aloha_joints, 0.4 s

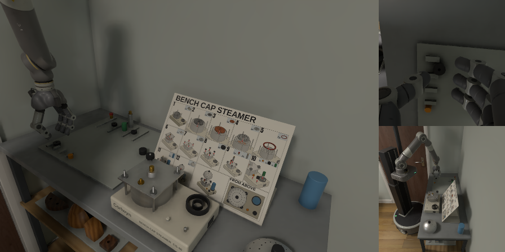R joints -52 42 12 112 -24 32 39, 298 440 874, 0 0 -100, 88 47 0, 37, tips 0 -31 176, 30 29 178, 0 29 178, -30 29 178. Torso joints 833. Base. Camera 282 -511 1342, 51 73 -45, 84 -54 7
[-0.904, 0.732, 0.201, 1.950, -0.426, 0.559, 0.674, 0.25, 0.000, -0.031, 0.176, 0.030, 0.029, 0.178, 0.000, 0.029, 0.178, -0.030, 0.029, 0.178, 0.833, 0.000, 0.000, 0.000]

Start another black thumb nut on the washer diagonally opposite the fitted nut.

[-0.913, 0.760, 0.190, 1.954, -0.427, 0.522, 0.687, 0.25, 0.000, -0.031, 0.176, 0.030, 0.030, 0.178, 0.000, 0.029, 0.178, -0.030, 0.028, 0.178, 0.833, 0.000, 0.000, 0.000]
